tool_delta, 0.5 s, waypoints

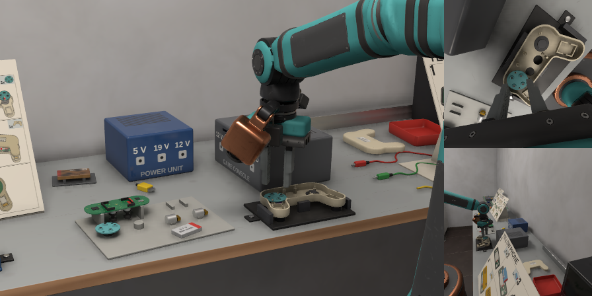R 105 477 1242, 0 100 0, 94 0 -35, 30. Camera 542, 0 32 95, 100 -1 0

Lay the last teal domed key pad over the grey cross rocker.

R403392455500500496500
